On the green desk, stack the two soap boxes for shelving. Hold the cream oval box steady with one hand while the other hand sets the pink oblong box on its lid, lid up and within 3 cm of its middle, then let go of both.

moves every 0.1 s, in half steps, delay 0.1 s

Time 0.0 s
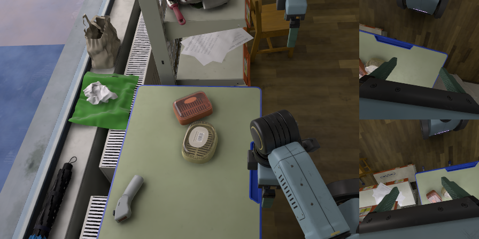C554 R558671445500600500490500400110e629602468 L528688336499600500491500400110e559649270

hold
R490498499499498503500 L493496508505492502500
R476496498498496508500 L484490520513478502500
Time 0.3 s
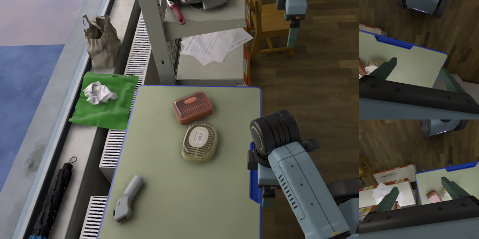C554 R558671445500600500491500400110e629602468 L527688336499600500492500400110e559649270

R453494494494492515500 L471484534523460503500
R433492494493486520500 L459478550533446502500
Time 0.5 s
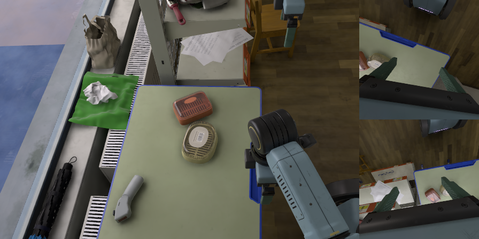C554 R553670444494600498494498400110e627602467 L524686340497600509507509401110e559649271

R418488493491484525500 L453472559540436498500
R412486490492484530500 L449470561541434495500
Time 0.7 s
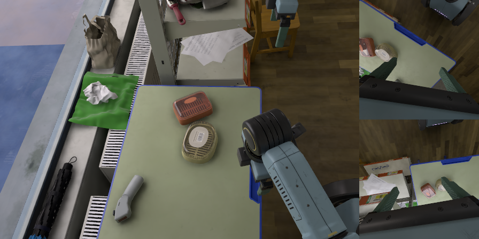C554 R546669444488599495499495400110e625603467 L520684345495598519524520405110e559650271

R410486491494484531500 L449468561543436490500
R408486492494482531500 L451468560545438486500
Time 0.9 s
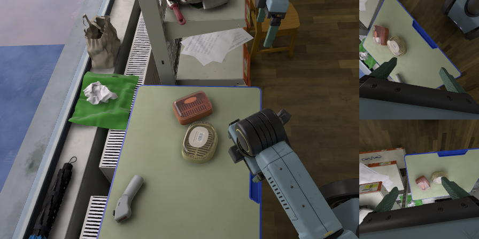C554 R537668442478597491505492400110e622604466 L515681351490594532547533418110e559651273

R407484490494482531500 L451468560547440481500
R407484490495484532500 L451468560547442478500
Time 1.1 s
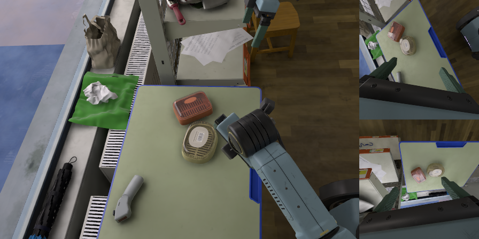C554 R526667441468594487513491401110e618605465 L509677358487588545566542438110e559652275

R410484491495484532500 L452466561548446475500
R410482491498484533500 L453466559550448470500
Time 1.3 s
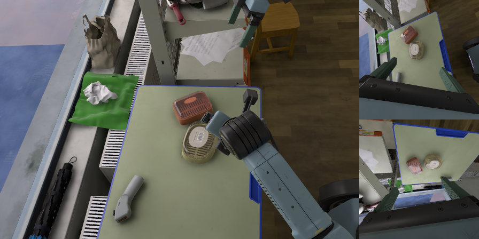C554 R516665440458589483520491403110e614607464 L504674364484580558581544461110e559654278

R411482493498486533500 L452466557551452464500
R412482490498488533500 L452466557552454462500
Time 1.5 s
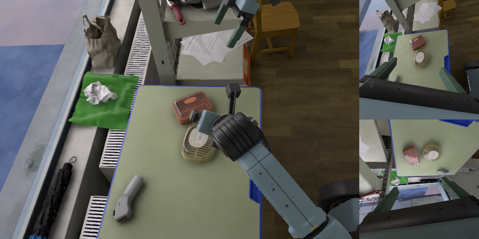C554 R504662439447582478529493404110e608611462 L498669372481567571593536492110e559656284

R423486493500488528500 L452466554548460464500
R434486493500490525500 L458468549545466466500
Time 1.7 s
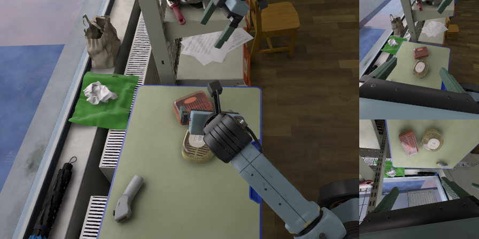C554 R497661438441577476532495405110e606612462 L494666377478559578596525508110e559657286

R450488496500494521500 L467474539536476471500
R466492496501496513500 L478482526527484478500
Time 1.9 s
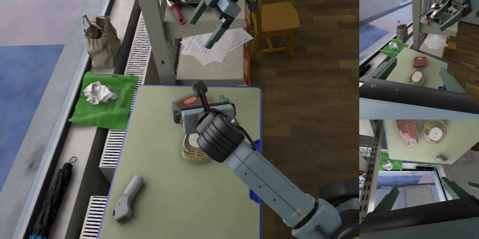C554 R491660437435572474536498407110e602615460 L489663382476549584597510522110e560657291

R480496497499496507500 L487490514516492488500
R492498498500498504500 L496496505507496496500
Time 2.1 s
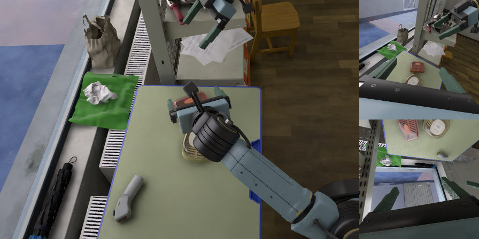C554 R487659437433569472538500407110e600617459 L487661384475543587596500527110e560657296

hold
L500500500
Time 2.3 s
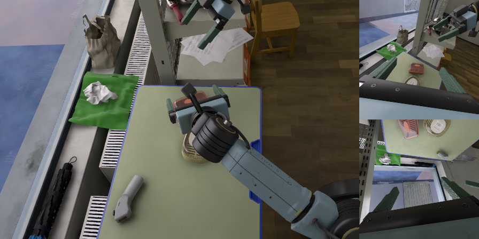C554 R487659437432568472538500407110e600617459 L487661385475542587596500528110e560657296

hold
hold
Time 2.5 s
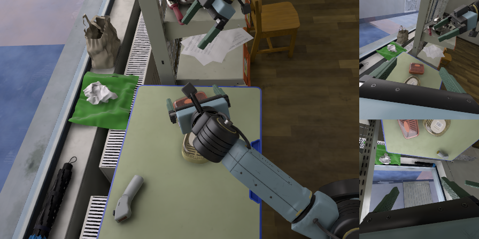C554 R487659437432568473538500407110e600617459 L487661385475542587596500528110e560657296

R501502502 L500502500
R500508500e500508500 L500508500e500510504
R500520500e499518498 L500518500e500522504
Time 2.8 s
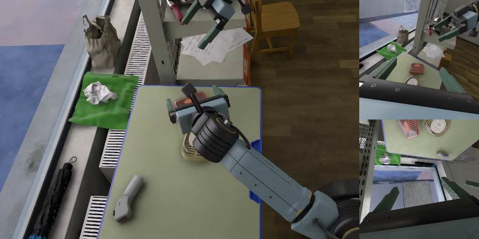C554 R487659437432568473538500407110e600617459 L487661385475542587596500528110e560657296

R500530500e499528498 L500530500e501530502
R500534500e500536500 L500536500e500534500
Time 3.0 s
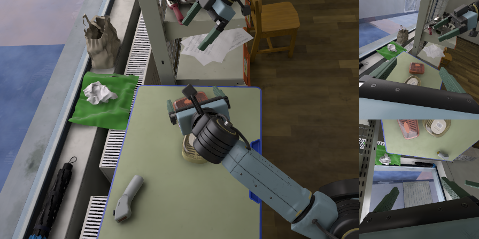C554 R487662437432568473538500407110e600619459 L487663385475542587596500528110e561659296

R500542500e500540500 L500542500e500540500
R500552500e500544500 L500550500e500546500
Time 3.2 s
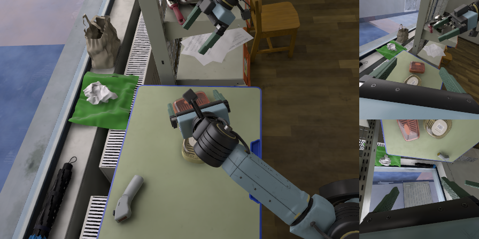C554 R487666437432568473538500407110e600625459 L487668385475542587596500528110e561665296

R500550500e498546501 L500550500e500546500
R500544500e500544500 L500544500e500542500
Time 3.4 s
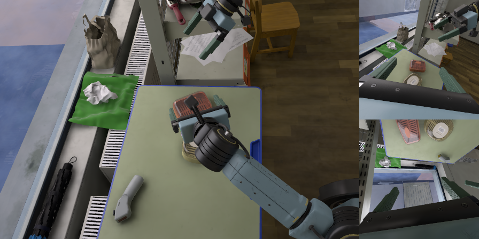C554 R487672437432568473538500407110e600630459 L487674385475542587596500528110e561671296

R500540500e500542500 L500538500e500540500
R500540500e500540500 L500538500e500540500
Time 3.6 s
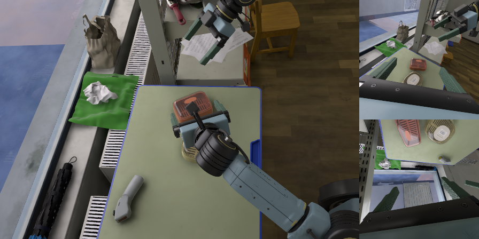C554 R487676437432568473537500407110e600633459 L487678385475542587596500528110e561673296

R500540500e500540500 L500540500e500540500
R500540500e500540500 L500540500e500540500
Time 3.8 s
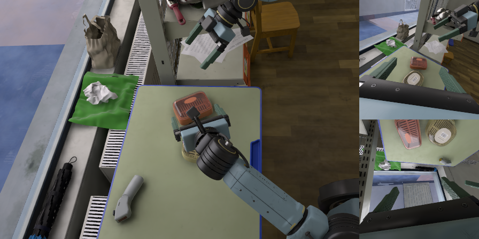C554 R487682437432568473537500407110e600639459 L487683385475542587596500528110e561680296

R500540500e500540500 L500542500e500540500
R500540500e500540500 L500540500e500538500
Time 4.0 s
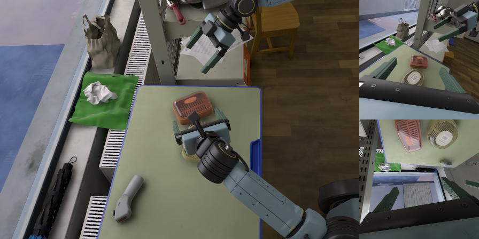C554 R487685437432568473538500407110e600642459 L487687385475542587596500528110e561682296

R500538500e500540500 L500538500e500538500
R500538500e500538500 L500536500e500538500
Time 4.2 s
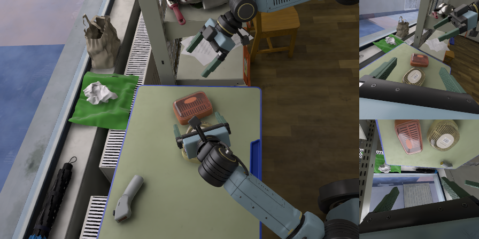C554 R487690437432568473537500407110e600648459 L487692385475542587596500528110e561688296

R500538500e500538500 L500538500e500538500
R500536500e499538498 L500538500e500538500
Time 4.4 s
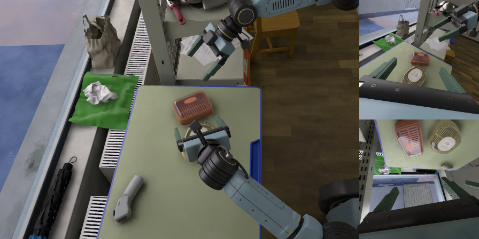C554 R487695437432568473537500407110e600652459 L487696385475542587596500528110e561692296

R500540500e499540498 L500540500e500540500
R500542500e500542500 L500542500e500542500
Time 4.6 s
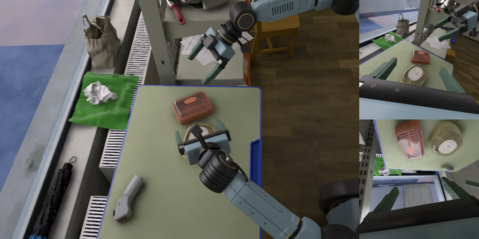C554 R487699437432568473538500407110e600657459 L487700385475542587596500528110e561697296

R500540500e500540500 L500540500e501540502
R500536500e500538500 L500536500e501538502
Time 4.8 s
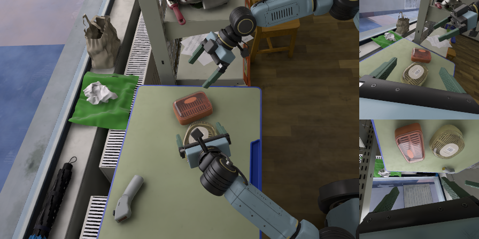C554 R487703437432568473538500407110e600661459 L487705385475542587596500528110e561701296

R500536500e500538500 L500536500e500536500
R500538500e500538500 L500538500e500538500
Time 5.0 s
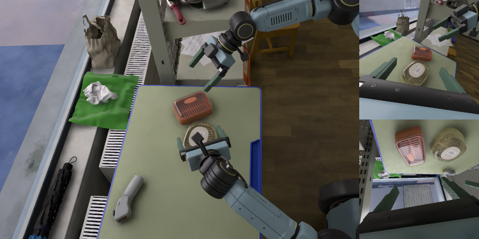C554 R487707437432568473538500407110e600665459 L487709385475542587596500528110e561705296

R500538500e500538500 L500538500e500538500
R500538500e500538500 L500538500e500538500
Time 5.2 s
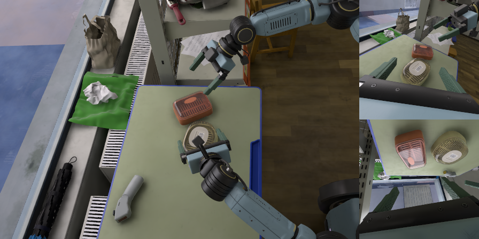C554 R487710437432568473537500407110e600667459 L487712385475542587596500528110e561707296

R500538500e500538500 L500538500e500538500
R500538500e500538500 L500538500e500536500
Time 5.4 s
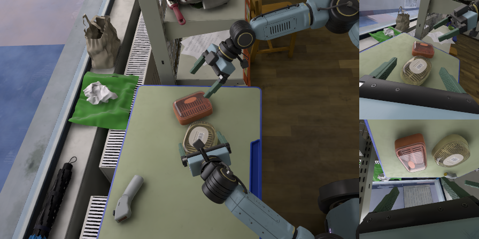C554 R487715437432568473538500407110e600671459 L487716385475542587596500528110e561712296

R500536500e500536500 L500536500e500536500
R500534500e500536500 L500534500e500536500
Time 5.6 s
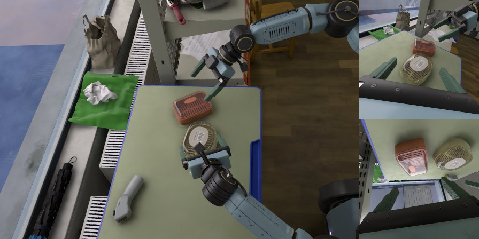C554 R487719437432568473537500407110e600676459 L487721385475542587596500528110e561716296

R500528500e501534497 L500528500e498532501
R500520500e501526497 L500520500e498524501
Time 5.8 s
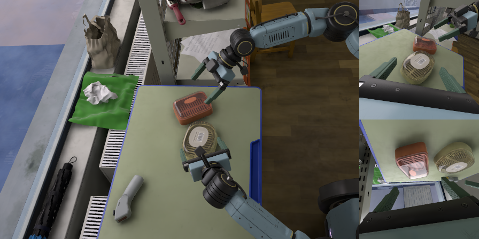C554 R487723437432568473537500407110e600679459 L487724385475542587596500528110e561720296

R500510500e500514500 Le499514498
L502502499
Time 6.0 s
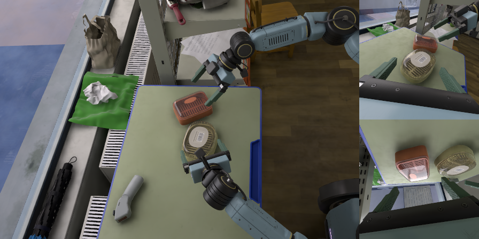C554 R487725437432568473538500407110e600683459 L487727385475542587596500528110e561723296

hold
L500504500
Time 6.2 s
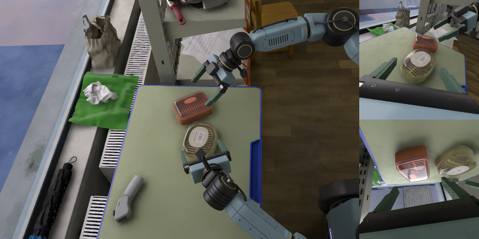C554 R487725437432568473538500407110e600683459 L487727385475542587596500528110e561723296

hold
hold
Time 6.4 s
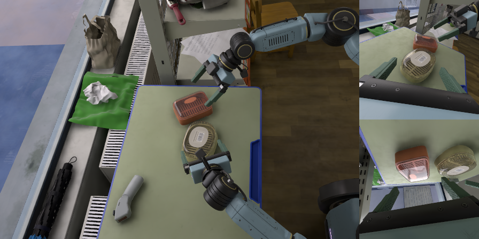C554 R487725437432568473538500407110e600683459 L487727385475542587596500528110e561723296

R488514500 L497526504
R476526498500502500500 L496554509
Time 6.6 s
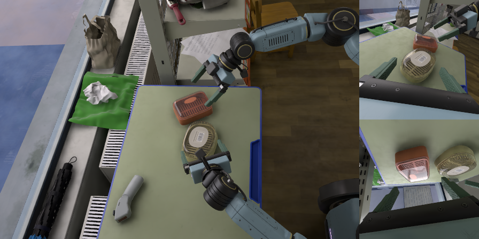C554 R487725437432568473537500407110e599684458 L487727385475542587596500528110e561724296

R468534495 L494572515
R469536494500502500500e468508472 L494570517
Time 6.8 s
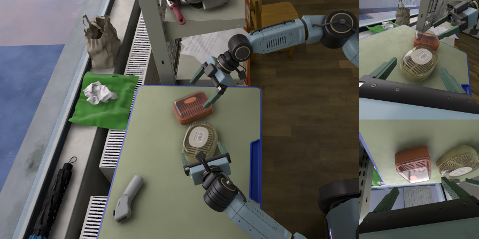C554 R485728437432568473537500407110e597685457 L486733385475542587596500528110e561725297

R480540497e475496473 L492552523
R490538499e485496481 L493528525
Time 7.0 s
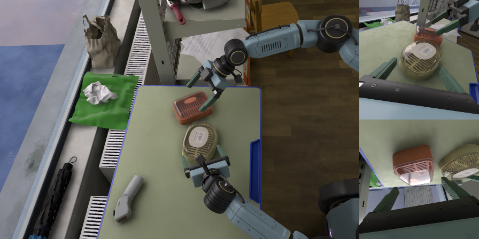C554 R481733436432568473536500407110e593686453 L486742388475542587596500528110e563727302

R497538502e491500489 L499510519499500498500
R498538501500500500497e492500491 L506502510
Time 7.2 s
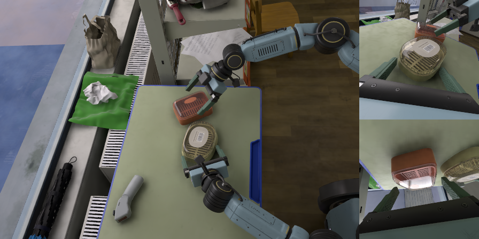C554 R480736436432568473536500407110e592686452 L485744390475542587596500528110e563726304

R500536500e495500491 L516500505500500500500
R502530499500500500497e493500492 L526500501
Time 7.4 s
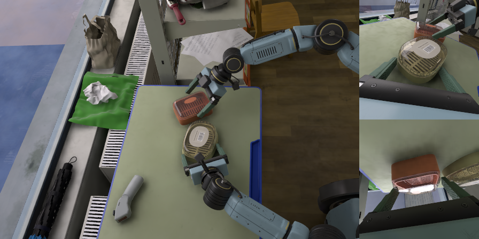C554 R480740436432568473536500407107e591686451 L486744391475543587596499527110e563726305

R502518499 L534500504
R501504502500500500497 L535500506
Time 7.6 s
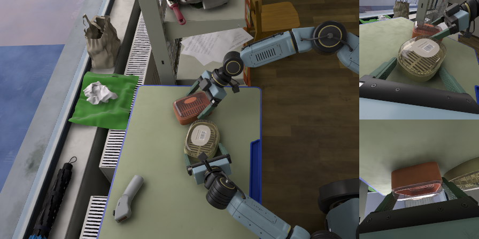C554 R480744436432568473536500407104e590686450 L489744392475542587596500528110e563731300

L533502506
R500500500500500500497 L532500507
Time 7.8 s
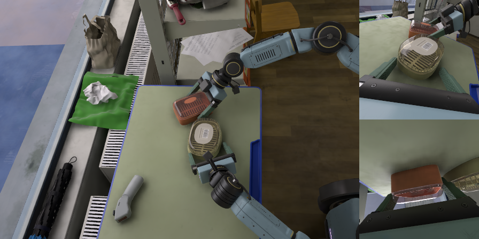C554 R480744436432568473536500407101e590686450 L492744392475542587596500528110e564733298

L525500507
R500500500500500500497 L514500504500502500500
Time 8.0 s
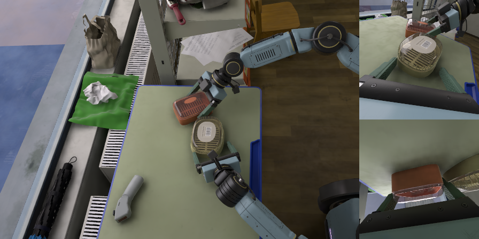C554 R480744436432568473536500407098e590686450 L496744393475542587596500528110e564735296

L500502500500510500500
R500500500500500500497 L490502499500516500500
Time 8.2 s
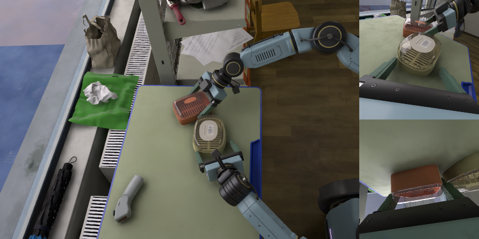C554 R480744436432568473536500407095e590686450 L497744393476542587596500526110e564735296

L485502497500518500500
R500500500500500500497 L487500498500516500500
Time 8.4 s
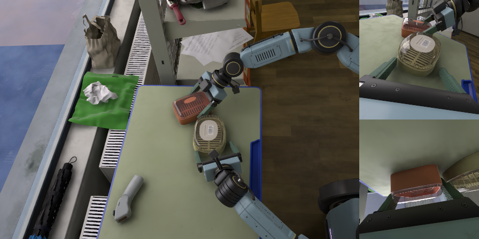C554 R480744436432568473536500407094e590686450 L496744393482543589598500520110e564732300

L495500498500510500500
R500500500500500500497
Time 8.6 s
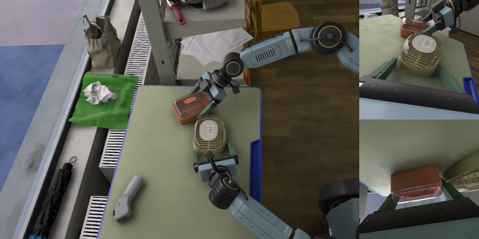C554 R480744436432568473536500407093e590686450 L495744393486542590599500515110e564730302

R500500500500500500497
R500500500500500500497
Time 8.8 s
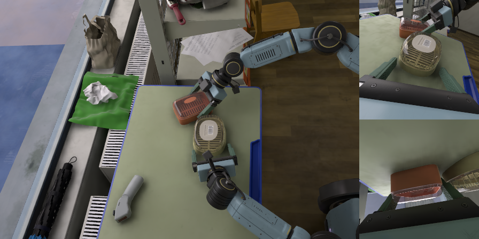C554 R480744436432568473536500407093e590686450 L495744393488542590599500514110e563729303

R500500500500500500497 L499500503
R500500500500500500497 L499496510503500501500
R500500500500500500497 L496490518507500501500
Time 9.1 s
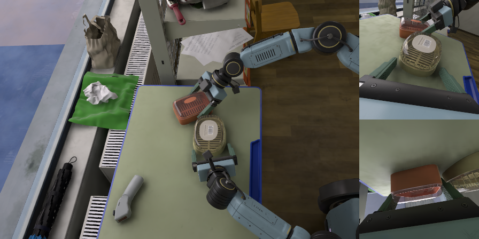C554 R480744436432568473536500407093e590686450 L495744393488542590599500514110e563729303

R500500500500500500497 L494490522507498501500
R500500500500500500497 L495492524505498502500
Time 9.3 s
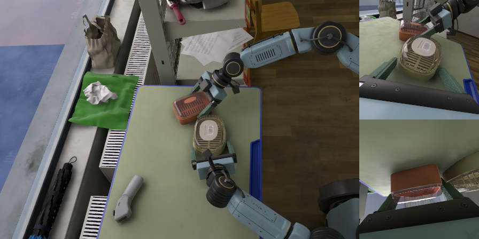C554 R480744436432568473536500407093e590686450 L494743395487540591599500514110e564728305

R500500500500500500497 L495494524
R500500500500500500497 L497498523
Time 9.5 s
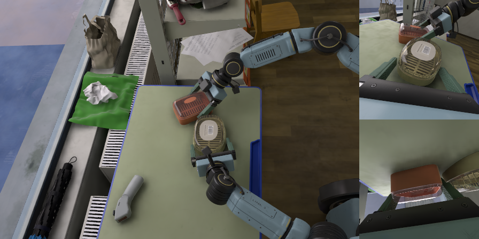C554 R480744436432568473536500407093e590686450 L493742399487538592599500514110e565725310

R500500500500500500497 L499500514
R500500500500500500497 L500500504502500499500
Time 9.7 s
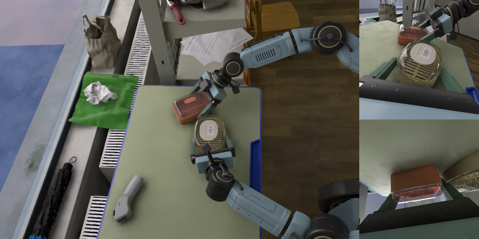C554 R480744436432568473536500407093e590686450 L493742401487538592599500514110e565722313

R500500500500500500497
R500502500500500500497
